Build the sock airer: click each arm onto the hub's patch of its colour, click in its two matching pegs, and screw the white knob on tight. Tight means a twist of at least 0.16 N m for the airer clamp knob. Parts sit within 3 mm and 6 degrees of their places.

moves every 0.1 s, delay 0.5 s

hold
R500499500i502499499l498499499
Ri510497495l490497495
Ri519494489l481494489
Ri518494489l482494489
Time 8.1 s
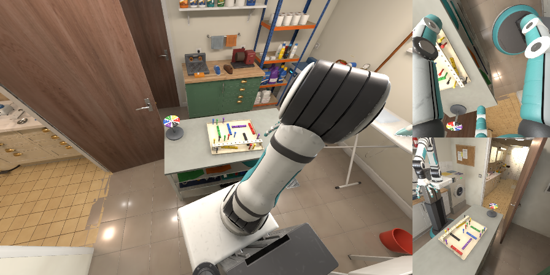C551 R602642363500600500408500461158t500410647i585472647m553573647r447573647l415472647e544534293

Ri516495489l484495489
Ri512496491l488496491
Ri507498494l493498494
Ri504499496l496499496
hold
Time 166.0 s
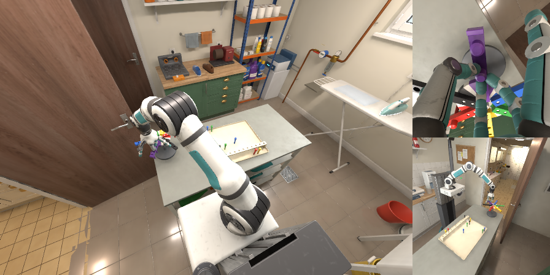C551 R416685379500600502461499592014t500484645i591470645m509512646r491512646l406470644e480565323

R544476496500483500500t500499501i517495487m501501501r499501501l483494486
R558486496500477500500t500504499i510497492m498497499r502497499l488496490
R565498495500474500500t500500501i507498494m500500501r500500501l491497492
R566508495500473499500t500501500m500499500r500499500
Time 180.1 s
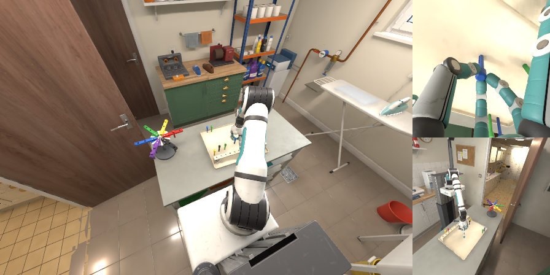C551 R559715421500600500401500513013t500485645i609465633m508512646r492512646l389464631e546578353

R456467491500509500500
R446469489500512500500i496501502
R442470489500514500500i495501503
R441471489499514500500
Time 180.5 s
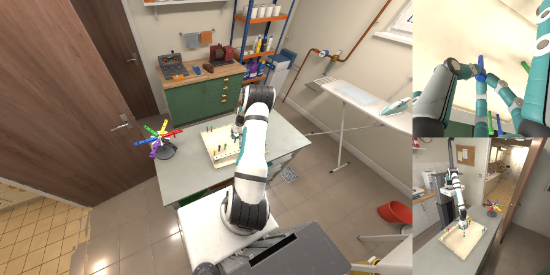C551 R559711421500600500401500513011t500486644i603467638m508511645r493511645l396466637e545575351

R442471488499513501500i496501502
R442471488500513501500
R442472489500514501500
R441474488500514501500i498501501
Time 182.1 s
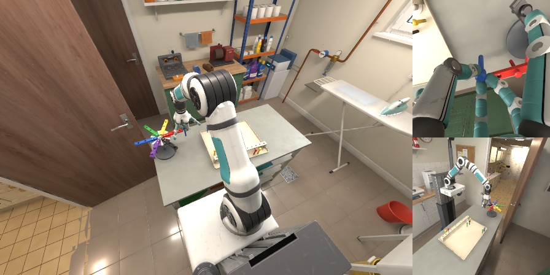C551 R461668404501600500439500579011t500486644i591471645m508511645r492511645l400468640e504553327

R437498487500515500500
R438499487500515501500
R444500489500514501500
R450500491501512501500
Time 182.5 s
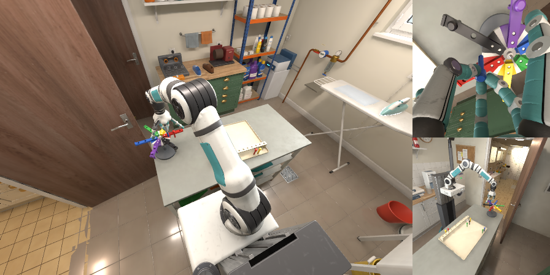C551 R433665399501600500458500591011t500486644i591471645m508511645r492511645l400468640e491559327

R462499492501509501500
R474498494500506501500
R487498497500503501500
hold
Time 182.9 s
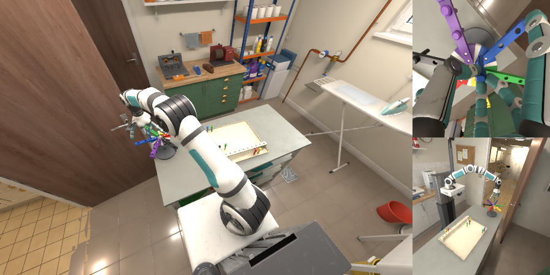C551 R405665393501600500480501598011t500486644i591471645m508511645r492511645l400468640e477573327

hold
R502498499
hold
R501503499
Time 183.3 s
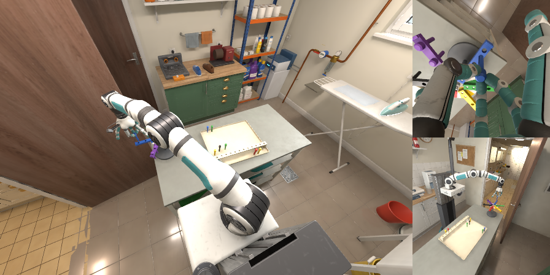C551 R387665390501600500494500600011t500486644i591471645m508511645r492511645l400468640e467589328

R502511499501500500500
R502517499502500500500
R502516499
R502511499
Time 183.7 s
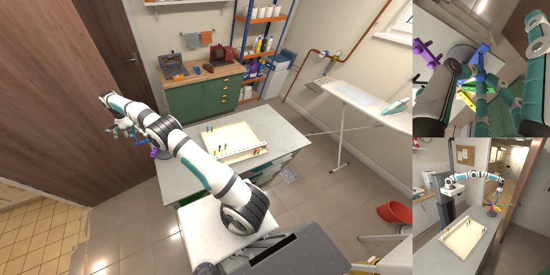C551 R386665390501600500495500600011t500486644i591471645m508511645r492511645l400468640e466591328

Rt500528478i499500500m483478480r517475478
hold
hold
R502498499
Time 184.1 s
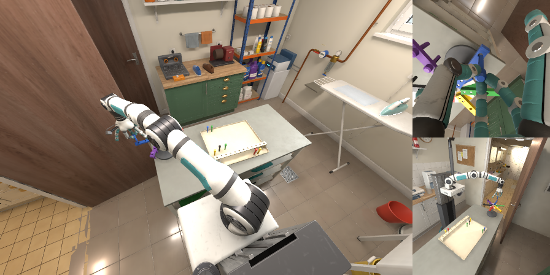C551 R386670390501600501495499600011t500486644i591471645m508511645r492511645l400468640e466592328

R502491499
R502485499
R503482499
R503487499
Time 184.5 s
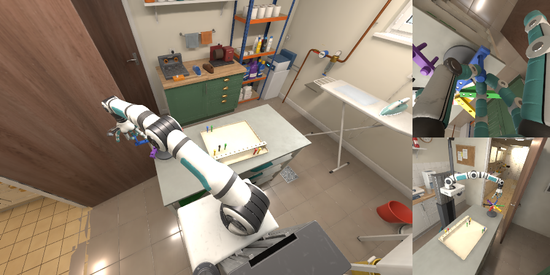C551 R385671390500600502495498600011t500486644i590471645m507511645r492511645l400468640e465592328

hold
hold
hold
hold
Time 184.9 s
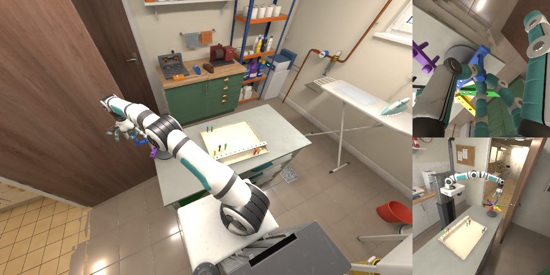C551 R386668390501600502495498600011t500486644i589471645m507511645r492511645l400468640e466591327

hold
hold
R504498499
hold
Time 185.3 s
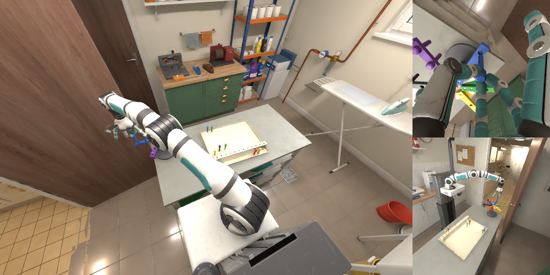C551 R386666390501600502495498600011t500486644i589471645m507511645r492511645l400468640e466590327

hold
R502499499
hold
R502501499
R502508499
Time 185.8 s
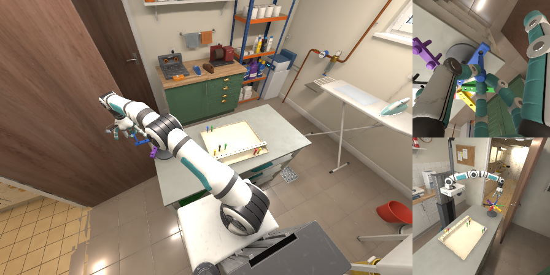C551 R386665390501600502495498600011t500486644i589471645m507511645r492511645l400468640e467589327

R502516499501500499500
R502516499
R501511498
R502504499
R502500499
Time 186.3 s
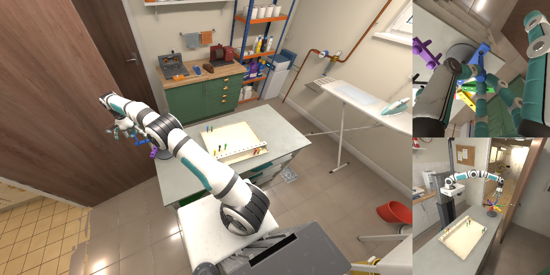C551 R386666390501600502495498600011t500486644i589471645m507511645r492511645l400468640e467589327

hold
hold
hold
R502500499
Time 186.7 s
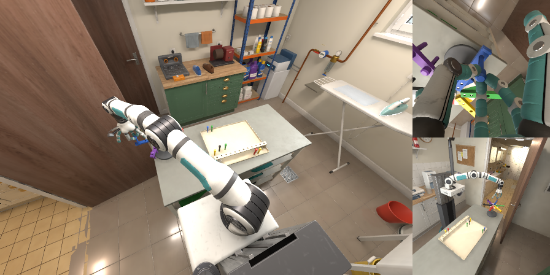C551 R387673390502600502495498600011t500486644i589471645m507511645r492511645l400468640e466591327

R502507499
R502515499t499528479m484477479r517475477
R502521499
R502523499
R502520499
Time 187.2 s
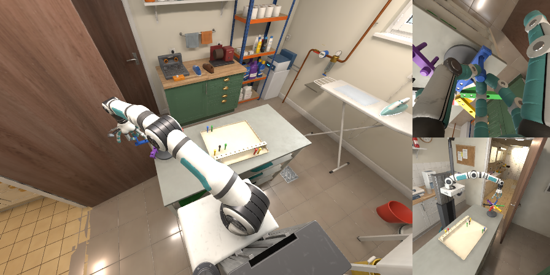C551 R386673390502600503495498600011t500486644i589471645m507511645r492511645l400468640e466591327

R503516499
R503513499
R504510499
R504510499
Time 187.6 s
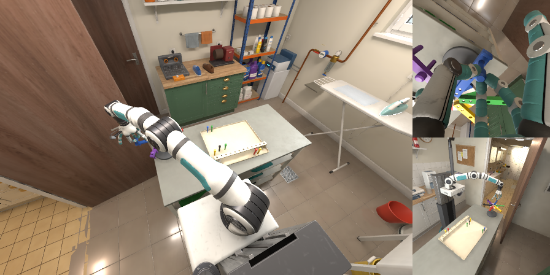C551 R386679390502600502495498600011t500486644i589471645m507511645r492511645l400468640e465594328

hold
Rt500529477m484478480r517476479
hold
Rt500523484m487482486r513481485
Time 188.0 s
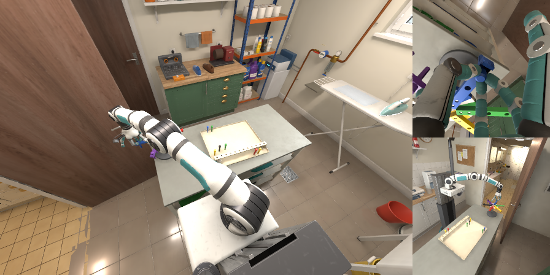C551 R386686390501600503495497600011t500486644i589471645m508511645r493511645l400468640e464597328

R504506498t500508496m495493496r505493496
R504503499t500499500m500499500r500499500
R503501499m500500499r499500500
R503499499t500499500
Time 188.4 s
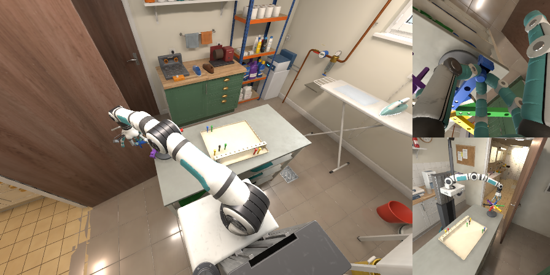C551 R386686391501600503495497600011t500486644i589471645m508511645r493511645l400468640e464597329

R503497498m500501500r499501500
R503495498t500498500m501502500r498502500
R504488499t500493500i508498496m504506500r495507500l496499497
R508480500t500492501i513496492m505508500r495507500l491497493
R524476501500499501500t500494501i513496492m504507501l491497493
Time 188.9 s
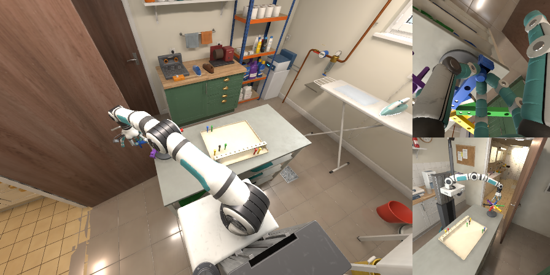C551 R386686390501600503495497600014t500484645i589471645m509511645r492512646l400468640e464597329

R542477503500497501500t500500501i517494487m501501501r499501501l490497491
R555482504500496500500t500502500i512496491m499498500r501498500
R561489505499496500500t500513494i505498496m493490495r507489495l498499498
R563495505499496500500t500501501i504499497m500500501r500499501l496499496
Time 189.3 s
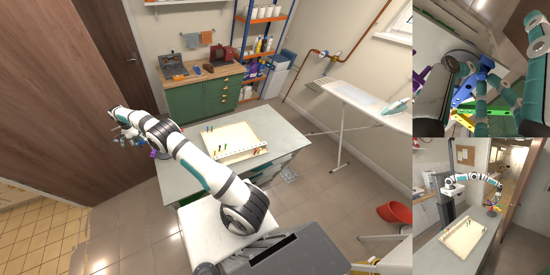C551 R387684390502600502495498600020t500481645i591470644m511514645r490514646l400468640e465595328

R564498505499496499500t500503499i501500499m498498499r502497499l497499497
R563500505500495499500t500510495i497501503m494492496r506492495l499500499
R563501505500495499500t500499500i501500499m500501500r500501500l496498496
R563503505499496500500t500494503m503503502r497505502l496499496
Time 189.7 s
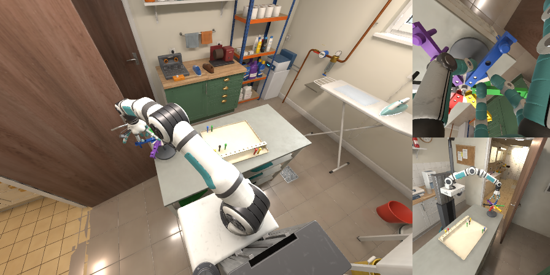C551 R402675391501600503491497600030t500477646i609465632m514519646r487519646l391465633e474576327

R563505505499496500500m505506504l494498494
R563507505500496499500r497504503l496499496
R563509505500496499500
R562511505500496500500
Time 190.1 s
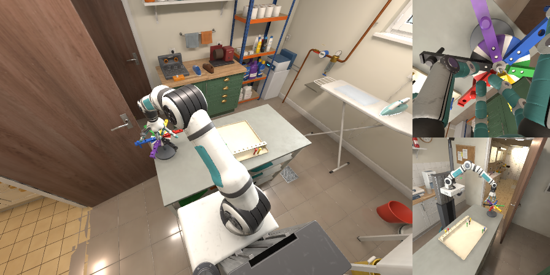C551 R429674394500600502485498599017t500484643i611464631m510514644r490513644l392465633e488561326

R562513505500496500500
R561515504499496499500
R561516505499496499500
R560518505500496500500
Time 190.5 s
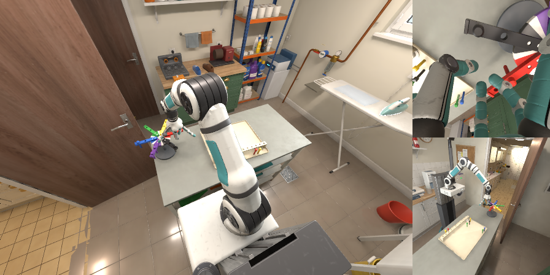C551 R456677396500600501478499598026t500479646i613464629m512517646r488517646l391465633e501553326

R560520504500496500500
R559522504500496500500
R556525504500496499500
R549528504500496499500
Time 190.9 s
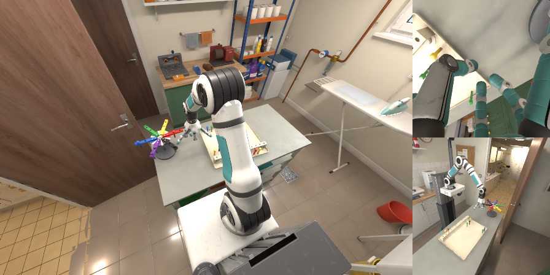C551 R483683398500600501472499596027t500478646i613464629m513517646r488517647l391465633e511551328

R540530503500497500500
R525526502
R512520500
R504511499
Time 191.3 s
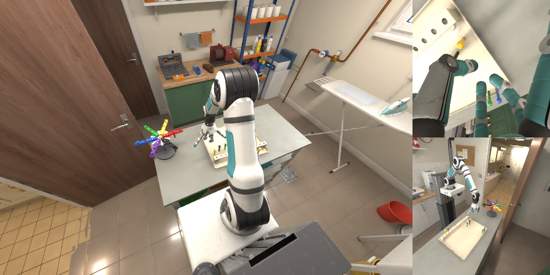C551 R509692400499600500466500594027t500478646i613464629m513517646r488517647l391465633e521553333

hold
hold
hold
hold
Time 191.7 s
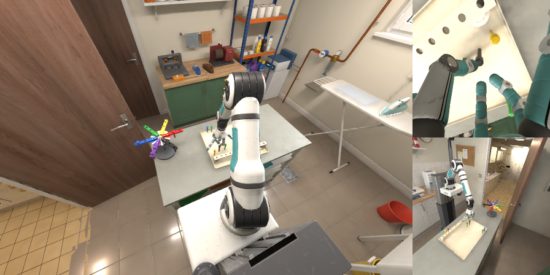C551 R526704402499600500462500593027t500478646i613464629m513517646r488517647l391465633e529560341

hold
R498499500
hold
hold
hold
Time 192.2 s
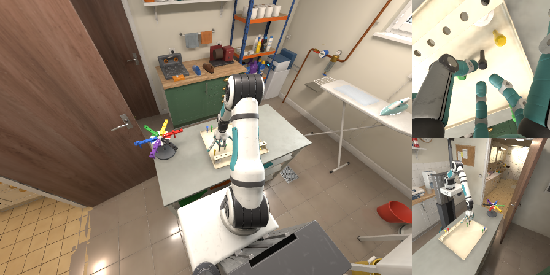C551 R527707402500600500462500593027t500478646i613464629m513517646r488517647l391465633e529562343

R501509499500499500500
R501518499t500501500m499499500r501498499
R500519500t500505500m497496500r503495499
R500515500r503495500
R500508499t500505500m497496500
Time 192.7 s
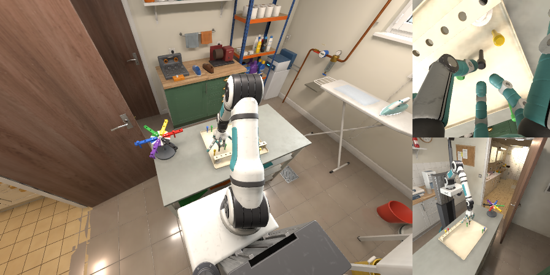C551 R526707402500600500462500593027t500478646i613464629m513517646r488517647l391465633e529562343

R501502499t500503499m498497499r502498499
Rt500511495i496501504m494492495r506492495l499499499
Rt500517490i494502505m491488491r509488491l502500502
Rt500515491m492489492r508489492l505501504
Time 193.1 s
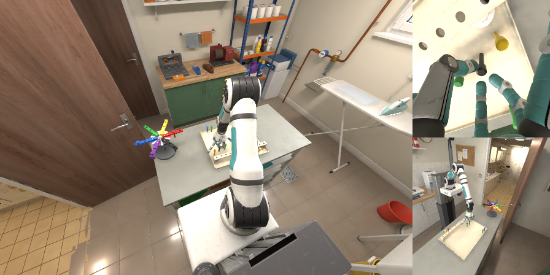C551 R526713402500600500461500592024t500480646i613464629m512516647r488516646l391465633e529566346

R500498499t500517490i494502505m490487491r510487491l505502504
R500489499t500526480i494502505m485479483r515480483l504502503
R499478499t500530476i494502505m483476479r517477479l504502503
R490467497i494502504r517477479l505502504
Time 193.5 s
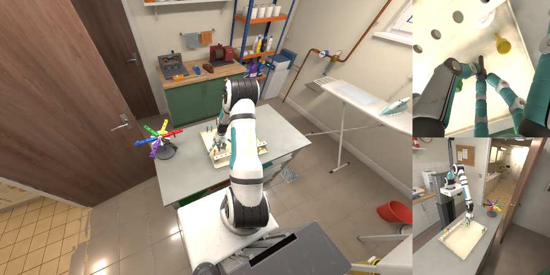C551 R526716402500600500461500592015t500485646i612464629m509512646r491512646l391465633e529567347

R478461495i494502504m483476479l506502504
R462461493i495501503
R449465491i494502503l501500501
R442469490i495501503l502500501
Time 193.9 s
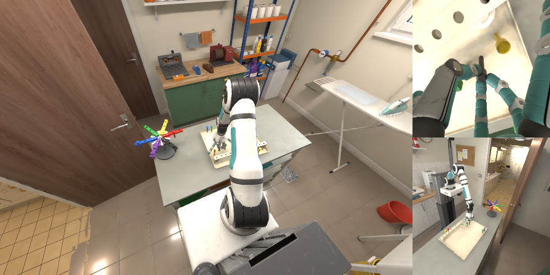C551 R526714402500600500461500592012t500487645i605466636m508512645r492511645l396466637e529566346

R440472489500500500500
R440474489i496501502l501500500
R440475490i498501501l501500500
R440475490l502501501
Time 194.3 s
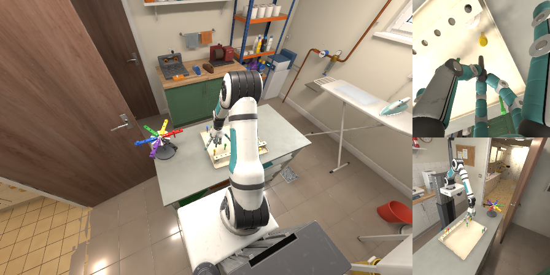C551 R517699401500600500461500592011t500487645i598468641m508512645r492511645l403469642e524556337

R441475489i498501501l503501502
R441475489l504501502
R441475490
R444476490
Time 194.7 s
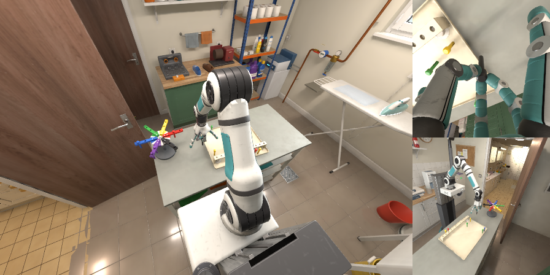C551 R491686397501600500461500592011t500487645i593470644m508512645r492511645l404469642e514551329

R450479491
R463484493i499500500m483475478l502501501
R477489496
R490494498
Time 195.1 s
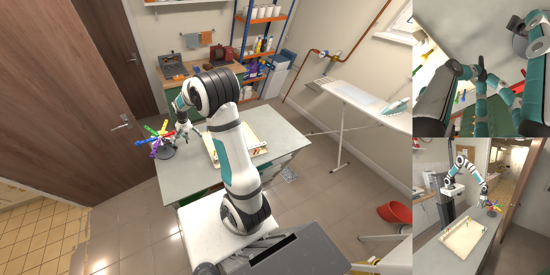C551 R464675392501600500461500592011t500487645i591471645m508512645r492511645l407469644e505550323

hold
hold
hold
hold
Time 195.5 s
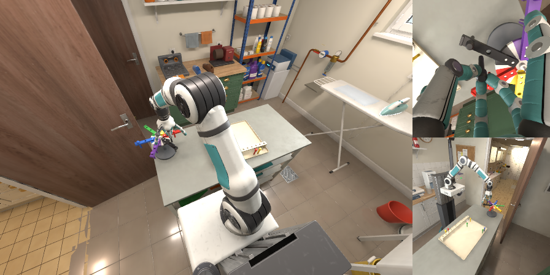C551 R442667389501600500461500592011t500487645i590471645m508512645r492511645l409470645e497552320

hold
R503499500
hold
hold
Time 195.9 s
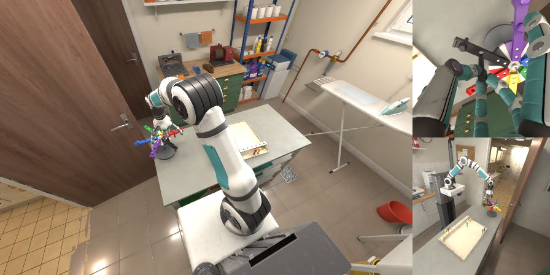C551 R439665389500600500461500592011t500487645i589471645m508512645r492511645l410471645e496552320

hold
R502508499500500501500
R502517499500500502500
R502517499
R501512500
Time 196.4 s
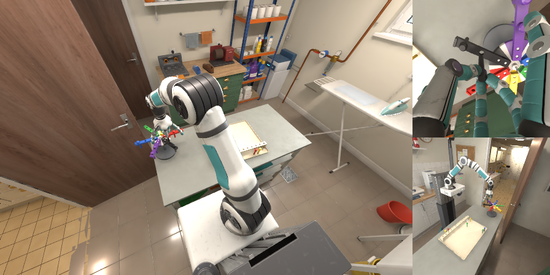C551 R439665389500600500461500592011t500487645i589471645m508512645r492511645l410471645e496552320

hold
R502501499
hold
hold
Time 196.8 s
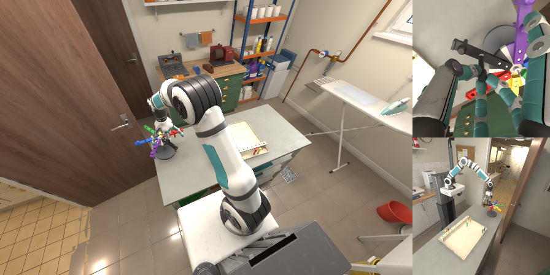C551 R439670389499600500461499592011t500487645i589471645m508512645r492511645l410471645e495553321

R501507500
R501516500
R501522499
R501522499
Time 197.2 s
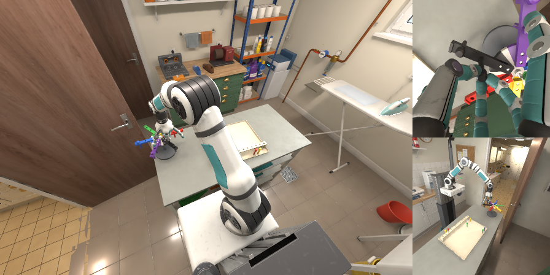C551 R440673389499600500461499592011t500487645i589471645m508512645r492511645l410471645e495554322

R502520499
R502516499
R502512499
R501510499
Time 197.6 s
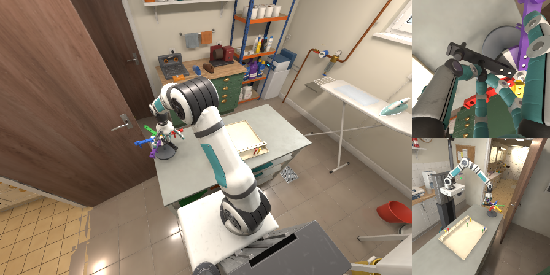C551 R439678389499600500461499592011t500487645i589471645m508512645r492511645l410471645e494556324

R502510499
Rt500529476m483476479
R502510499
hold
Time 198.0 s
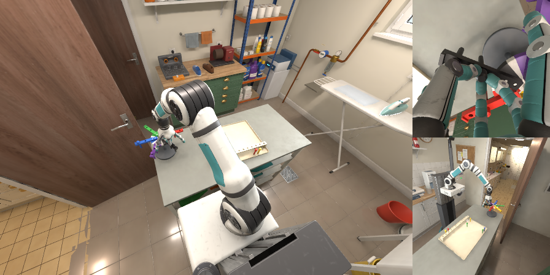C551 R439686389498600500461499592011t500487645i589471645m508512645r492511645l410471645e491559326

Rt500523484m487481486r513482486
R502507499t500508495m495493496r505493496
R502503499t500499500m500500501r500500501
R502501499m500501500r500501500
R503499499m500501500r500501500
R503498498t500500499m501501499r500501499
R502496499t500498499m501502499r498502499
